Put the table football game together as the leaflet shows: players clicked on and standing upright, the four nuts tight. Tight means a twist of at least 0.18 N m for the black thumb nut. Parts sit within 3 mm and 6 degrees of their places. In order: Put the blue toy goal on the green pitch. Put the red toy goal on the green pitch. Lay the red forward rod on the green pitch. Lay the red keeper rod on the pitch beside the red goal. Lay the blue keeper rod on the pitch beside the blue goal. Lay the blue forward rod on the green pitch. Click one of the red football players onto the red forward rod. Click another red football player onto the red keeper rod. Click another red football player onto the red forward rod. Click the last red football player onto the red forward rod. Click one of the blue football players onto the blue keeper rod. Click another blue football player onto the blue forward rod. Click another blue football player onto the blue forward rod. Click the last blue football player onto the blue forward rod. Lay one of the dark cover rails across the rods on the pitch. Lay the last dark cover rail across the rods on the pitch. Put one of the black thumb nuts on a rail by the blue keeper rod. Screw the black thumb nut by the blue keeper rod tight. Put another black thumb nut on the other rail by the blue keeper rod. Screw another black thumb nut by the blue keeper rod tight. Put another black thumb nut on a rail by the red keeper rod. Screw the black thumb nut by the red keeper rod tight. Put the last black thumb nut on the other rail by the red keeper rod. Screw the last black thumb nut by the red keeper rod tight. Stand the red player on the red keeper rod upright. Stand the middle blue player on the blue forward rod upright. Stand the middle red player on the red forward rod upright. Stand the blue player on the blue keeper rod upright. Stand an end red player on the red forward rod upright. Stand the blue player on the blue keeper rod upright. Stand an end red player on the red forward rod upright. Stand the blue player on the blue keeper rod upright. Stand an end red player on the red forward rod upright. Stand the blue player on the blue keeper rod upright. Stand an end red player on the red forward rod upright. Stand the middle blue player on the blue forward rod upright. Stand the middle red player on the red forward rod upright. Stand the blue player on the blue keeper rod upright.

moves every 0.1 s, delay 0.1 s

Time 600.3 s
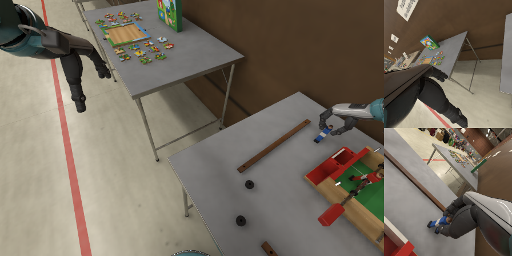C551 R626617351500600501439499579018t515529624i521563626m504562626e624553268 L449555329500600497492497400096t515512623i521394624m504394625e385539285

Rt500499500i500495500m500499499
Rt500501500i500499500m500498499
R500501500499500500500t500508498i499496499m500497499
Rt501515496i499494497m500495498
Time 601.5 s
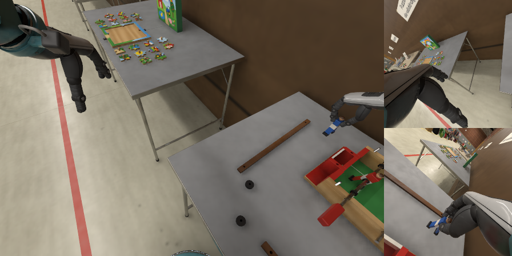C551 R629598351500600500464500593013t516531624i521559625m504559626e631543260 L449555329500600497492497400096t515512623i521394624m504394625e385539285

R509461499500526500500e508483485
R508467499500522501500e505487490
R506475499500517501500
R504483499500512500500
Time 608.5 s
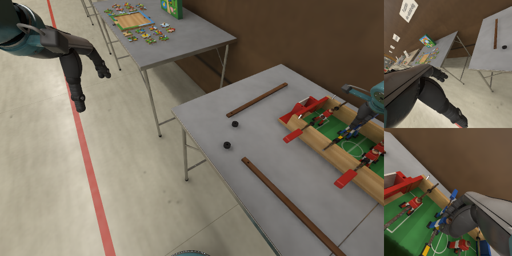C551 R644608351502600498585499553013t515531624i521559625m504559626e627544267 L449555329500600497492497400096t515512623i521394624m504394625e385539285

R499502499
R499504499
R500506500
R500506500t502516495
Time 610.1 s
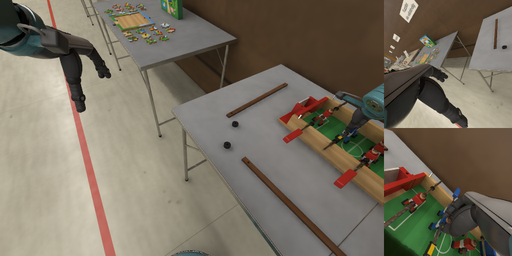C551 R643613351503600499584498554012t515532624i521559625m504558625e626546268 L449555329500600497492497400096t515512623i521394624m504394625e385539285

R501514498
R501509498
R501504498
R501501498
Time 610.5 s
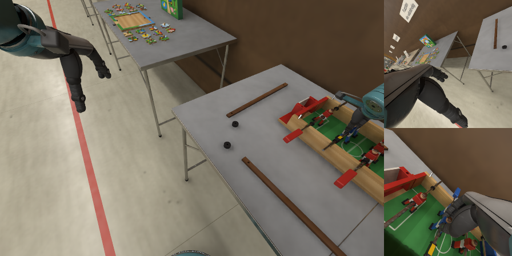C551 R643613351503600499584498554012t515532624i521559625m504559625e626546267 L449555329500600497492497400096t515512623i521394624m504394625e385539285

R500499498
R500499499
hold
hold
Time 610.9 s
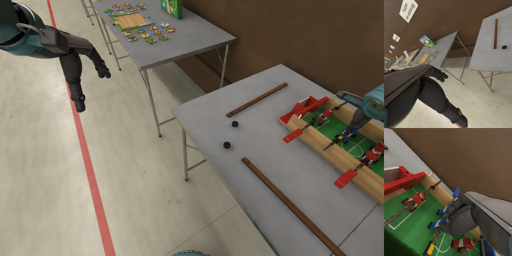C551 R643612350503600498584498554013t515532624i521559625m504559626e626546267 L449555329500600497492497400096t515512623i521394624m504394625e385539285

Rt501512496i500492497m500495498
Rt500500499i500499500m500499500
R500499500t500499500i500501500m500501500
Rt500499500i500502500m500502500
Rt500499500i500502500m500502500
Rt500498500i500503500m500503500
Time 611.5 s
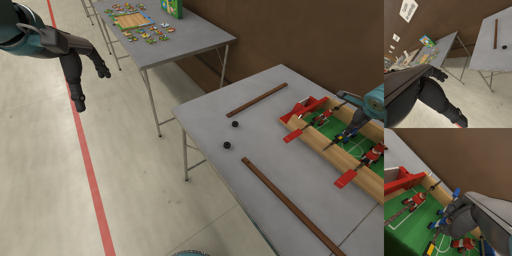C551 R643612350503600498584498554018t515529624i521561625m504561626e626546267 L449555329500600497492497400096t515512623i521394624m504394625e385538285

Rt500492500i500508500m500510500
Rt500493500i500509500m500510499
Rt500496500
hold
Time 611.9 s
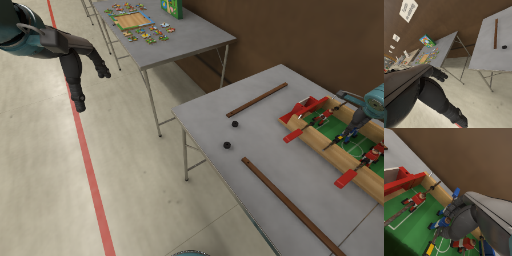C551 R643612350503600498584498554033t515522624i521570625m504570625e626546267 L449555329500600497492497400096t515512623i521394624m504394625e385539285

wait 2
Rm501501501
hold
R500494500
R500484500m500501500
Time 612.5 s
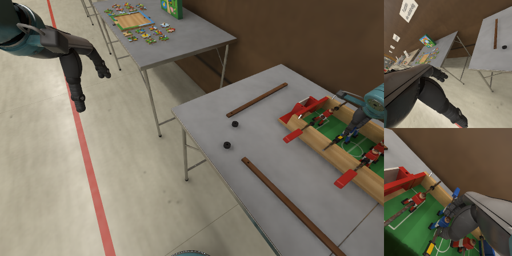C551 R643612350503600498584498554034t515522624i521571625m504571626e626546266 L449555329500600497492497400096t515512623i521394624m504394625e385539285

R506474501500501501500
R515467502501503501500e503485498
R524470503501505501500
R531479504501506501500m500499500
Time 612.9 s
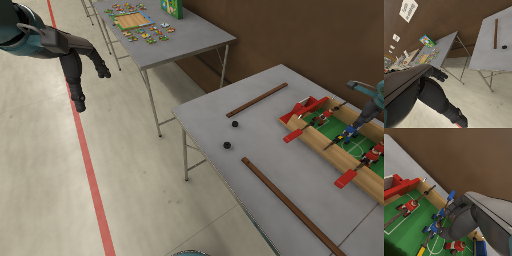C551 R649599351502600499587499550035t515522624i521571625m504572626e628541266 L449555329500600497492497400096t515512623i521394624m504394625e385539285

R530489504501506502500
R523493503501505501500
R515496502
R507498501500501500500
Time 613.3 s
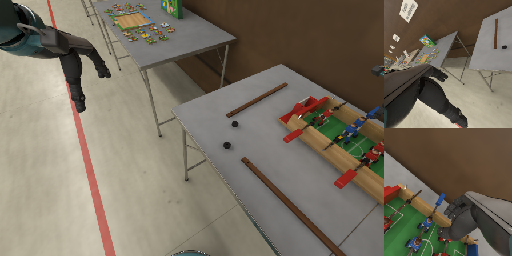C551 R658596352500600500590500544034t515522624i521571625m504571625e626540269 L449555329500600497492497400096t515512623i521394624m504394625e385539285

hold
hold
hold
B499498499
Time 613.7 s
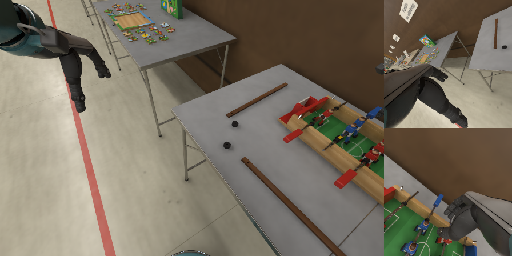C551 R659595353500600500590500544034t515522624i521571625m504571625e626540269 L449555329500600497492497400096t515512623i521394624m504394625e385539285

B496492497
B491483494
B486474491
B482466488
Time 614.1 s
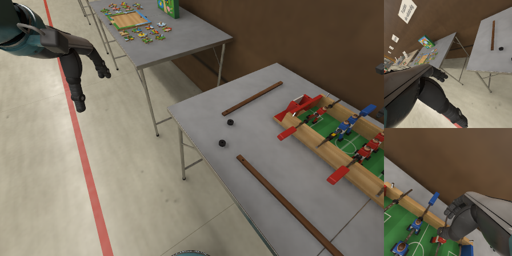C551 R659595352500600500590500544034t515522624i521571625m504571625e624540271 L449555329500600497492497400096t515512623i521394624m504394625e383539285

B478460486
B474454484
B472449482
B470445480
